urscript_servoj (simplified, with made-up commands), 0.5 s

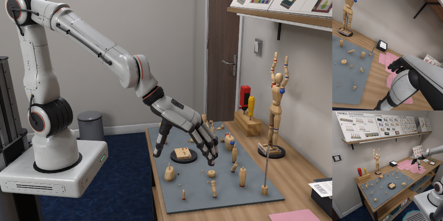R joints 19 -10 129 17 32 -45, 531 -93 242, 0 0 -100, 100 0 0, 136, tips 21 -15 175, 30 148 177, 6 149 178, -18 150 173, -40 147 146. Torso joints 524. Camera 626 -925 697, -16 92 -35, 99 16 -3
servoj([0.3258, -0.1684, 2.2514, 0.2898, 0.5534, -0.7928])
rq_move(0)
set_thumb([0.021, -0.015, 0.175])
set_index([0.030, 0.148, 0.177])
set_middle([0.006, 0.149, 0.178])
set_ring([-0.018, 0.150, 0.173])
set_little([-0.040, 0.147, 0.146])
set_torso([0.524])

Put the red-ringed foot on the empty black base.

servoj([0.3259, -0.1684, 2.2559, 0.2965, 0.5480, -0.7969])
set_torso([0.473])
